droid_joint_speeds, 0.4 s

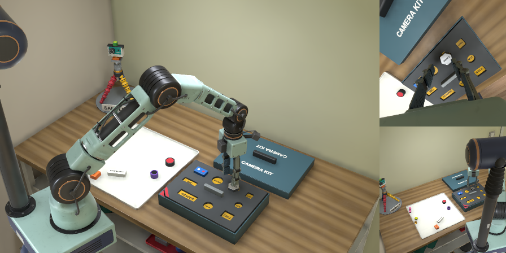R joints 17 47 14 86 -13 49 16, 592 -79 112, 0 1 -100, -27 -96 -1, 54. Torso joints 398. Base. Camera -359 -1008 1307, 51 62 -59, 77 -64 -1

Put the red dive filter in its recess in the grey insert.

[-0.38, -0.16, -0.01, 0.25, 0.03, -0.10, 0.39, 0.61, 0.000, 0.000, 0.000, 0.000]
